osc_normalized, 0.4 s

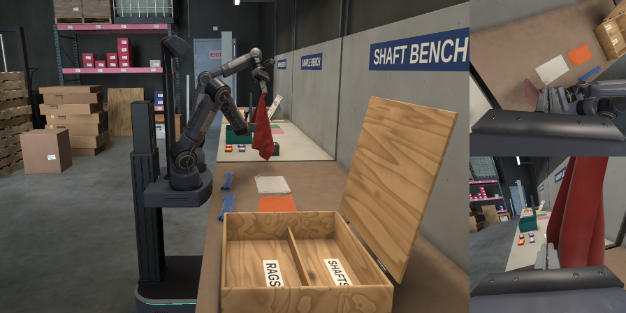R 389 192 1056, 24 96 -12, 97 -24 0, 2. L 467 180 1251, 19 -46 -86, -57 -77 29, 2. Base. Camera 296 -1852 1374, 0 97 -23, 100 0 -1

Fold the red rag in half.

[-0.008, -0.033, -0.002, -0.088, 0.022, 0.015, 1.00, -0.001, 0.042, -0.017, 0.020, 0.020, 0.137, 1.00, 0.000, 0.000, 0.000]
